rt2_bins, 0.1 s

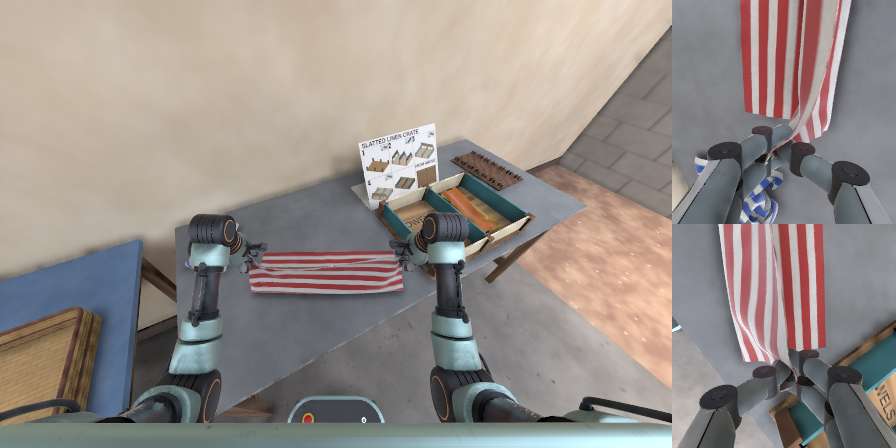R 514 -206 143, 28 13 -95, 96 0 28, 0, tips 0 -3 145, 12 4 148, -12 1 146. L 509 262 144, 29 0 -96, -96 0 -29, 0, tips 0 2 143, 12 -1 146, -12 -1 146. Base. Head 0 48. Camera 130 0 735, 67 0 -74, 0 -100 0

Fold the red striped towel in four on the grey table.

0 135 128 125 126 131 128 255 128 128 128 128 128 128 128 128 128 135 128 125 129 131 128 255 128 128 128 128 128 128 128 128 128 128 128 128 128 128
